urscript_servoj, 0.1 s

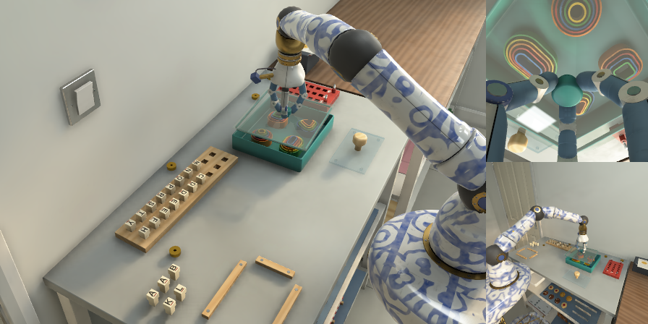R joints -1 56 -51 70 42 73 23, 578 -248 107, 0 0 -100, 30 -95 0, 22, tips 0 -18 146, 16 9 146, -18 11 146. Torso joints 560. Base. Camera 131 811 864, 37 -68 -64, -87 -49 2
servoj([-0.0175, 0.9760, -0.8904, 1.2236, 0.7338, 1.2658, 0.4100])
rq_move(215)
set_thumb([0.000, -0.018, 0.146])
set_index([0.016, 0.009, 0.146])
set_middle([-0.018, 0.011, 0.146])
set_torso([0.560])
set_base([0.000, 0.000, 0.0000])

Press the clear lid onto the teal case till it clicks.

servoj([0.0200, 1.0095, -0.8848, 1.1721, 0.7460, 1.2785, 0.4489])
rq_move(242)
set_thumb([0.000, 0.007, 0.132])
set_index([-0.014, -0.008, 0.123])
set_middle([0.013, -0.009, 0.123])
set_base([0.000, 0.000, 0.0001])
